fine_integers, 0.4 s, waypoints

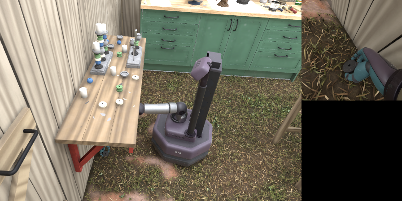R 620 323 32, -21 14 -97, 57 82 0, 33, tips 15 14 124, 15 81 125, 6 44 72, -10 40 64, -21 39 58. Base. Camera 32 1362 1625, 16 -75 -64, -97 -25 6
62013,32275,3151,-8579,-27622,-1115,3290,1534,1435,12425,1530,8095,12527,636,4355,7239,-984,3998,6442,-2093,3932,5838,0,0,0

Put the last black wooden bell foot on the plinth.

61824,32304,3835,-8579,-27621,-1116,1727,1536,2651,12328,1629,6871,12429,638,4357,6724,-977,3985,5933,-2012,4037,5445,0,0,0
